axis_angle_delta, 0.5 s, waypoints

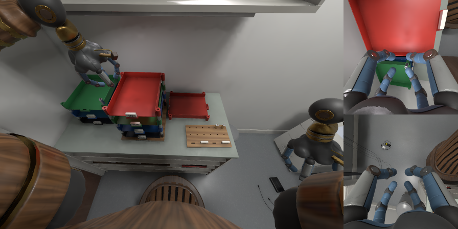R 244 -535 237, -46 -24 -85, 56 67 -49, 38, tips 0 -29 179, 29 0 179, 0 29 179, -29 0 179. L 533 349 422, 27 -2 -96, -72 -67 -18, 48, tips 0 34 178, 34 0 178, 0 -34 179, -34 0 179. Base. Head 5 54. Camera 106 7 764, 59 5 -81, 9 -100 0

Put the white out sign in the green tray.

right position: 0.0 0.0 0.0; rotation: 0.92 -0.34 -0.18 0.1; gripper: 3.8; thumb: 0.0 -0.1 0.0; index: 0.0 0.0 0.0; middle: 0.0 0.0 0.0; ring: 0.0 0.0 0.0
left position: -2.7 -17.2 -0.4; rotation: -0.23 0.96 0.18 10.8; gripper: 4.8; thumb: 0.0 0.0 0.0; index: 0.1 0.0 0.0; middle: 0.0 0.0 0.0; ring: 0.0 0.0 0.0
base: 0.0 0.0 0.0
